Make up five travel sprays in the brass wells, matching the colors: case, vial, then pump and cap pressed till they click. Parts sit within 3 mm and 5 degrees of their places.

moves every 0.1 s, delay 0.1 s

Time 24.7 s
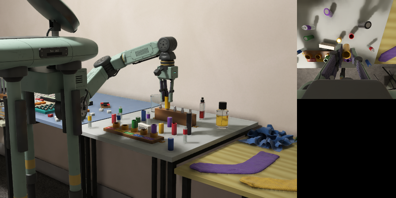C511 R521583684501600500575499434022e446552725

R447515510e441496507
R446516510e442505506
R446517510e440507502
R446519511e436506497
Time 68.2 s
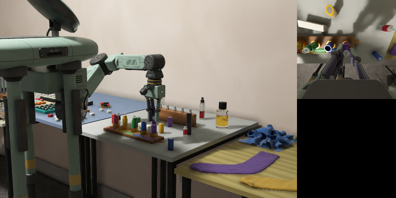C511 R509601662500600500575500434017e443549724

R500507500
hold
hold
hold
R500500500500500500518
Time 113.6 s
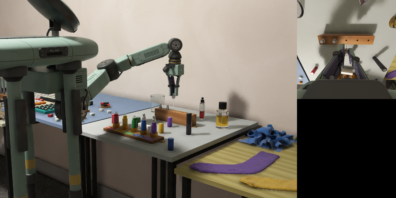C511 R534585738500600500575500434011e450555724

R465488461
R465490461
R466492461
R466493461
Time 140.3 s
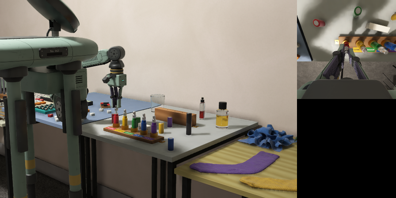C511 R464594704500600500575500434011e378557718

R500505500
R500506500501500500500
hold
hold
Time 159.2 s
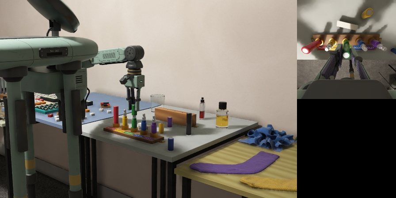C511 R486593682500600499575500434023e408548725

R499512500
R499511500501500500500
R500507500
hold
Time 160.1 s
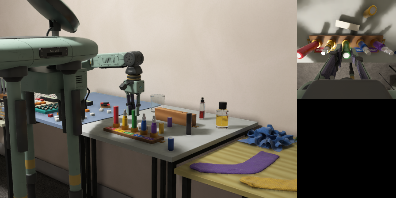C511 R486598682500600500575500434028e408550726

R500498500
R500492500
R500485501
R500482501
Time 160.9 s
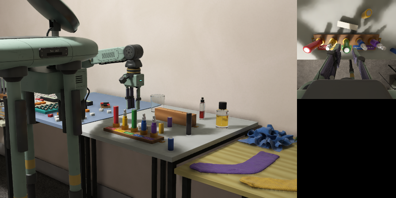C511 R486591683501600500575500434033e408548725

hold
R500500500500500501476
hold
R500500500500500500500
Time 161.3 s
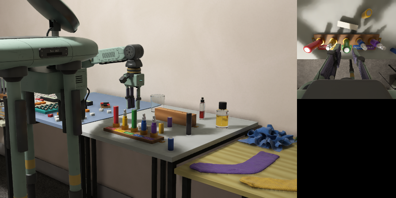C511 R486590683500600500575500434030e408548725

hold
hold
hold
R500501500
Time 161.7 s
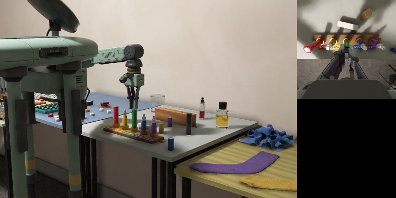C511 R486590683500600500575500434007e408548725

R500504500e498499499
R500508500
R500512500
R500516500
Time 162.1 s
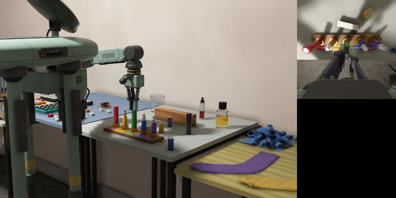C511 R485592683500600500575500434007e408548725

R501517500
hold
hold
R500506501
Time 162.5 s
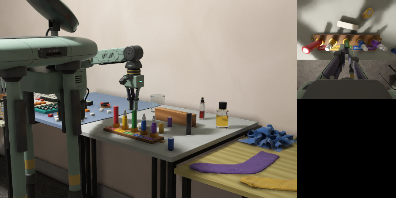C511 R485592683500600501575500434007e408548725

R500497501
R500495500
R500496499
hold
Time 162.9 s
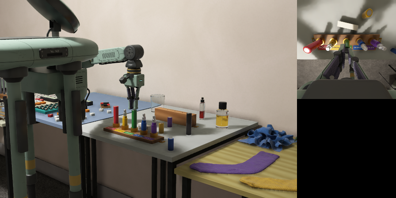C511 R485591683500600500575500434007e408548725

hold
R505494504500500500534
R511488509
R523492519
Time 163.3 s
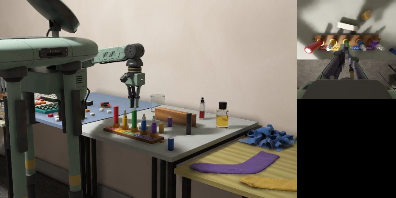C511 R487589684500600500575500434009e408547725

R534500528e521499502
R540506533
R542510534
R541513533
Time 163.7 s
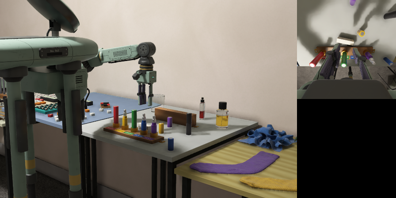C511 R501589696499600500575500434041e417547726

R541515534
R542518534
R539519532
R535521529
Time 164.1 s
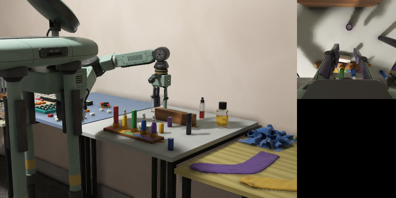C511 R519596710499600499575500434041e431552727

R529523524
R518522514
R506517505
R501509501
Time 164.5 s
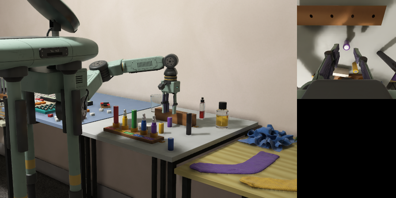C511 R529605719499600500575500434041e441558728

hold
hold
hold
hold
R499510500
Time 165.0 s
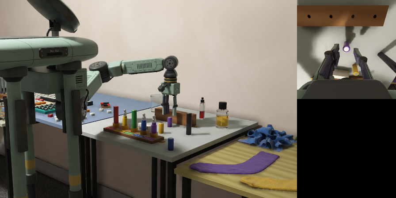C511 R529606719500600500575500434041e440559728

R499520500
R500523500
R501519500
R500512499
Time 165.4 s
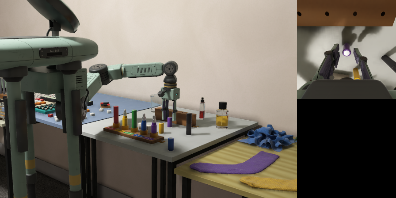C511 R529614719500600500575500434041e440562729

hold
hold
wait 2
R500500501500500500460
hold
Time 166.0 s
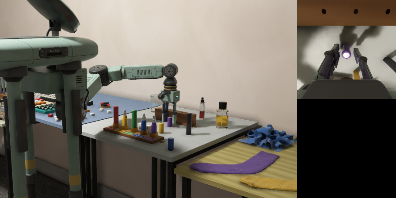C511 R529616719500600500575500434041e440563730

R500500500
hold
hold
hold
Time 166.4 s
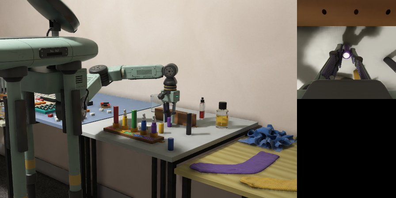C511 R529616719500600500575500434023e440563730

hold
hold
R500495499
R499486496
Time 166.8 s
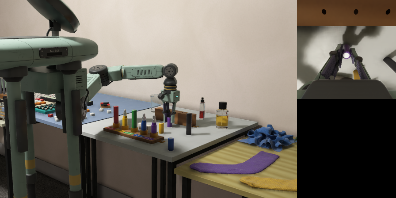C511 R529616719500600500575500434023e440563730

R495478487
R490472473e495480495
R486470462
R483470456
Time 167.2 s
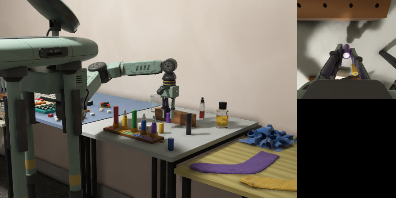C511 R527608713500600500575500434023e438558728

R483473455
R483474453
R483475453
R482475452
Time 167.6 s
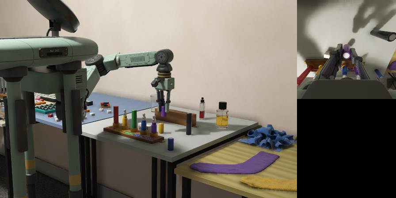C511 R520595694500600501575500434023e437549726

R482476452e509494495
R482478452e513496495
R484485458
R487493465
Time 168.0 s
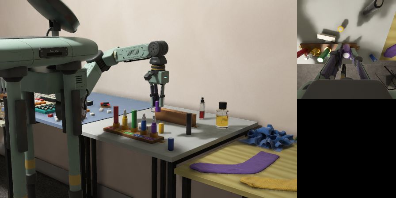C511 R512585673501600501575500434023e440545723

R491501475e512505499
R497508489e512516505
R500509498e507515506
hold
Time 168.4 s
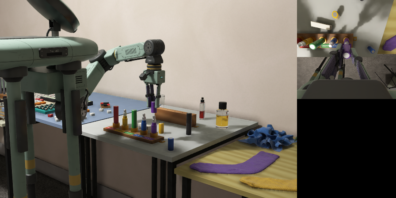C511 R508585662500600500575500434023e444545722

R500501500
hold
hold
hold
hold
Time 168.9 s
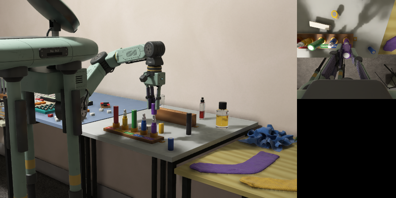C511 R509586662500600500575500434023e445547722

hold
R500505500
R500510500
R500515500499500499500
R500518500
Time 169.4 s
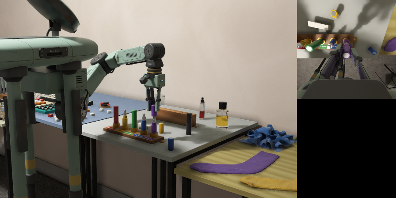C511 R509589662500600500575500434023e445548723

R500517500
R500514500
R500512500
R500510500
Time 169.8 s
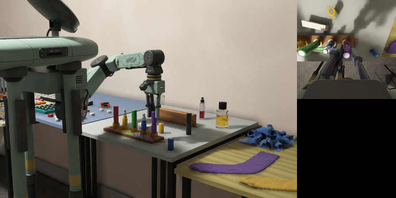C511 R509596662501600500575499434023e445551724

R500506500501500501500
hold
hold
hold
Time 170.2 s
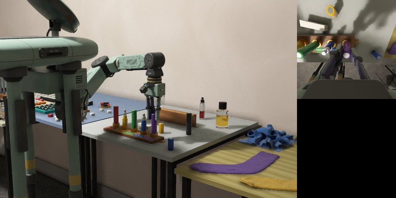C511 R509598662500600500575500434023e445552725

R500501501500500500510
R500501500500500500509
R500500500
hold
R500495500
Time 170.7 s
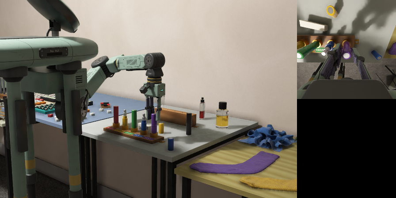C511 R509598662500600500575500434032e445552725

R500489500
R500484500
R500482500
R500486500
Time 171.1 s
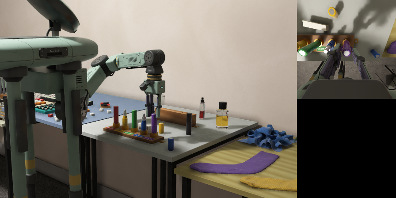C511 R509594662500600500575500434032e445551724

hold
R500499500
hold
hold
R500500500500500500477
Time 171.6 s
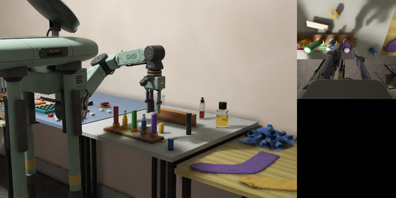C511 R509590662500600500575500434032e445549723

hold
hold
hold
hold
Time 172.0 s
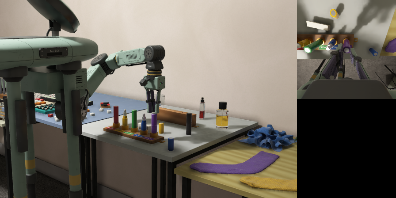C511 R509590662500600500575500434015e445549723

hold
R500502500
R500506500
R500511500
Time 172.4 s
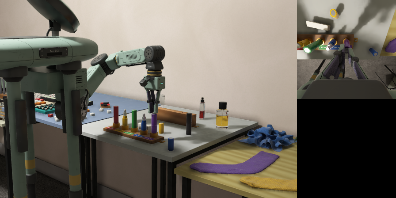C511 R509591662500600500575500434008e445549723

R500514500
R500516500
hold
R500516500
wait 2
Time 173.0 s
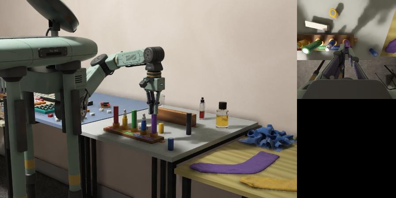C511 R509592662501600501575500434008e445550724

R500506500
R500497500
R500495500
hold
hold
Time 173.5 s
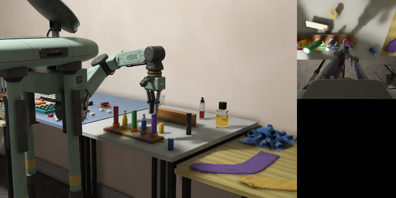C511 R509591662500600500575500434008e445549723

hold
R502494497500500500534
R505488491
R511493478
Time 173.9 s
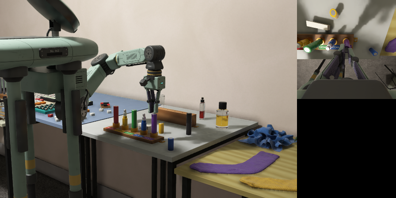C511 R509590662500600500575500434008e446549723

R517502466
R520511459e543504483
R521516458e545509481
R521521458e541507478
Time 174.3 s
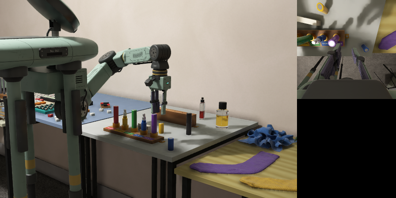C511 R515590649500600501575501434036e458546717

R520522460
R517524466499500499500
R513526474
R507522486
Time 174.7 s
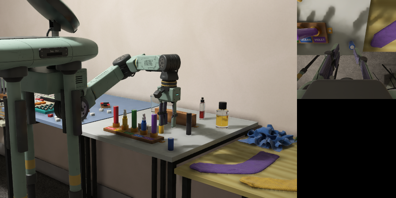C511 R524599632499600501575501434042e475549707

R502515496
R500508500
hold
hold
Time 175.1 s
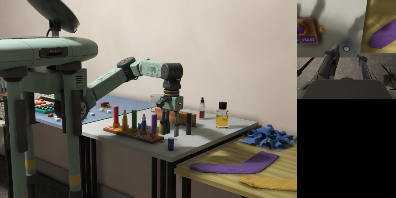C511 R526606628500600500575500434042e478551705

hold
hold
R500510500
R500520500
R500523500
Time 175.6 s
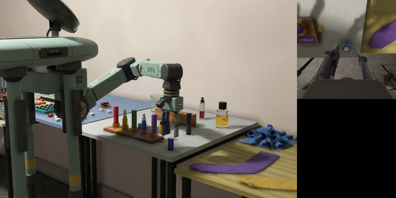C511 R526608628500600500575500434042e478552705

R500519500
R500511500
R500504500
hold
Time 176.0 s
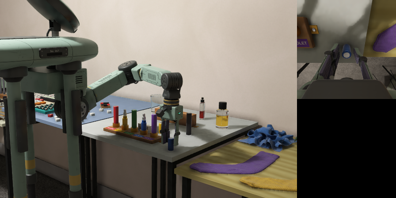C511 R526616628500600500575500434042e479556706

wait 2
R500500500500500500460
R500500500500500500460
R500500500500500500460
hold
